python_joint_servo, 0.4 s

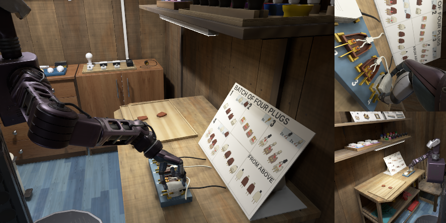R joints 49 95 -77 114 27 -62 57, 367 -523 54, -17 -49 -86, 94 -33 0, 29, tips 12 10 104, 12 67 106, 6 37 56, -8 34 50, -18 33 46. Torso joints 622. Base. Camera 19 -1019 587, 50 76 -42, 83 -56 -2
arm.servo_j([0.854, 1.650, -1.345, 1.983, 0.479, -1.079, 0.989])
arm.gripper.move(0.029)
arm.move_thumb(0.012, 0.010, 0.104)
arm.move_index(0.012, 0.067, 0.106)
arm.move_middle(0.006, 0.037, 0.056)
arm.move_ring(-0.008, 0.034, 0.050)
arm.move_little(-0.018, 0.033, 0.046)
torso.move(0.622)
base.move(0.000, 0.000, 0.000)

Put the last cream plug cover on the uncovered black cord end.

arm.servo_j([0.844, 1.652, -1.357, 1.986, 0.451, -1.066, 1.023])
arm.gripper.move(0.014)
arm.move_thumb(0.013, 0.017, 0.104)
arm.move_index(0.012, 0.060, 0.105)
arm.move_little(-0.018, 0.034, 0.046)
